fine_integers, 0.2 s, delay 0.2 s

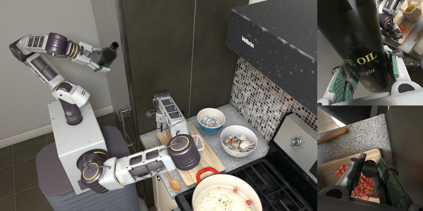R 444 28 92, -1 6 -100, 54 84 5, 29. L 230 154 514, 79 1 -62, -44 -70 -56, 60. Camera 49 -896 1192, 28 68 -68, 91 -41 -3
44425,2849,9237,-8802,-29917,-857,2947,22999,15444,51397,-23563,9840,-11386,6025

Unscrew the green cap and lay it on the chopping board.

44492,2846,7647,-8799,-29917,-854,1978,22958,15416,51524,-23576,9822,-11428,5102
